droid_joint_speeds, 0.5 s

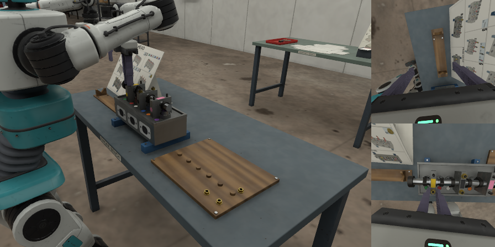R joints 106 5 -97 87 -73 86 -85, 422 41 179, 0 0 -100, -26 -96 0, 19. L joints 105 62 -90 102 -80 101 -57, 443 324 215, 0 0 -100, 99 -15 0, 128. Torso joints 358. Base. Camera -178 -865 504, 65 63 -43, 70 -71 1

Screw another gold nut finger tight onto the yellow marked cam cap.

[0.02, 0.00, -0.03, 0.00, 0.02, -0.02, 0.16, 0.94, 0.00, 0.00, 0.00, 0.00, 0.00, -0.01, 0.00, 0.00, 0.002, 0.000, 0.000, 0.000]
